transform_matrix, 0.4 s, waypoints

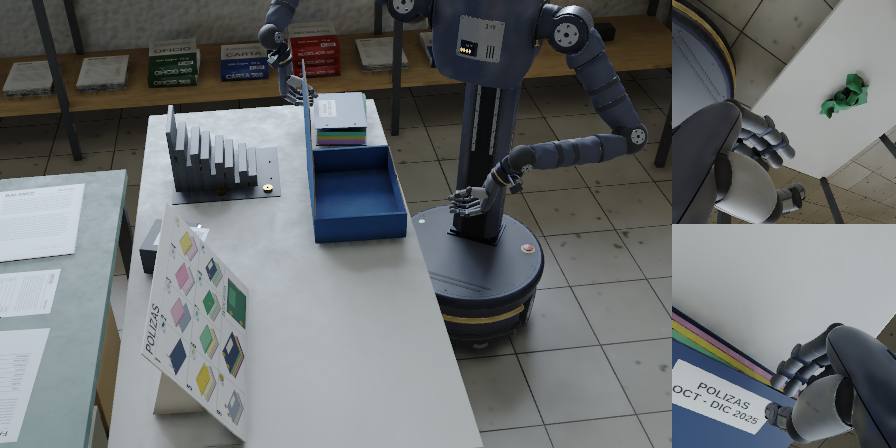R 228 -466 867, -34 77 -53, 21 -49 -85, 13, tips 15 33 125, 21 61 126, 4 61 125, -13 62 121, -27 64 109. L 389 42 737, 33 -92 -21, 7 -20 98, 24, tips 15 -28 124, 21 -66 125, 4 -66 125, -12 -67 122, -28 -69 109. Base. Camera 2092 494 2046, -71 -34 -62, -42 91 -2
right matrix: 0.917 0.211 -0.338 0.228 0.398 -0.491 0.775 -0.466 -0.003 -0.845 -0.534 0.867; gripper: 0.013; thumb: 0.015 0.033 0.125; index: 0.021 0.061 0.126; middle: 0.004 0.061 0.125; ring: -0.013 0.062 0.121; little: -0.027 0.064 0.109
left matrix: 0.942 0.068 0.329 0.389 0.336 -0.198 -0.921 0.042 0.002 0.978 -0.210 0.737; gripper: 0.024; thumb: 0.015 -0.028 0.124; index: 0.021 -0.066 0.125; middle: 0.004 -0.066 0.125; ring: -0.012 -0.067 0.122; little: -0.028 -0.069 0.109
base: 0.000 0.000 0.000

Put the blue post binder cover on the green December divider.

right matrix: 0.918 0.209 -0.338 0.218 0.397 -0.492 0.775 -0.456 -0.004 -0.845 -0.534 0.867; gripper: 0.014; little: -0.027 0.063 0.110
left thumb: 0.015 -0.027 0.124
